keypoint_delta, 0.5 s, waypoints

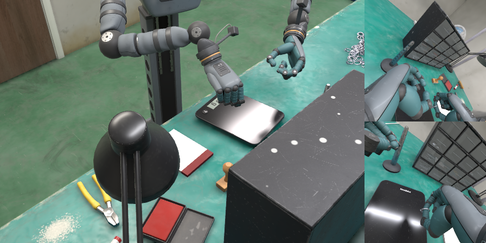R 117 725 880, 12 99 -8, 52 -14 -84, 0, tips 17 42 106, 19 51 107, 7 45 63, -10 43 56, -22 42 51. L 229 644 931, -82 19 -53, -57 -22 79, 4, tips 17 -33 107, 18 -62 108, 6 -44 74, -10 -40 66, -21 -39 59. Camera 1581, -2 66 75, 100 3 0

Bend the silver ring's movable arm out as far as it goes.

R518541514494501486494499486t504518488i504484489m500500500r500500500l500500500 L500500500497499504502501497t500500500i500501499m500500501r500500500l500500499
